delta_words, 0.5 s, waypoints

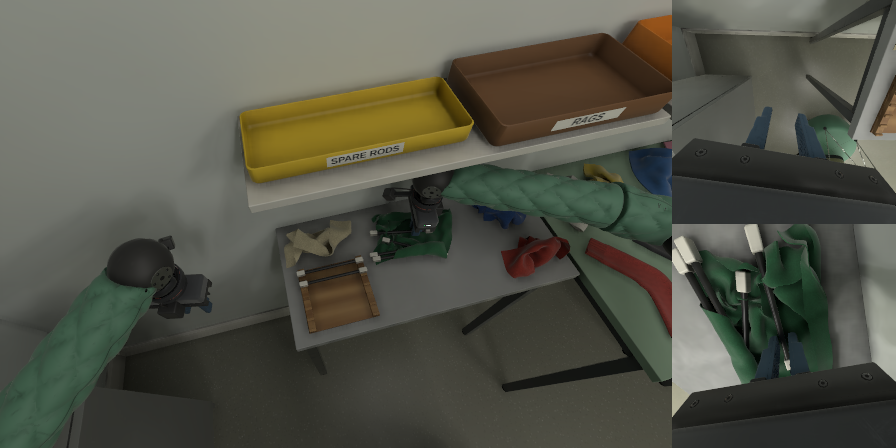R 192 728 433, 0 100 0, -4 0 100, 14. L -308 645 199, 0 100 0, 100 0 4, 34. Base. Camera 748, -2 85 52, 100 3 0

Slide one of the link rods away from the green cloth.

R down 4 tipaway 0 close 7 L right 0 B500500500
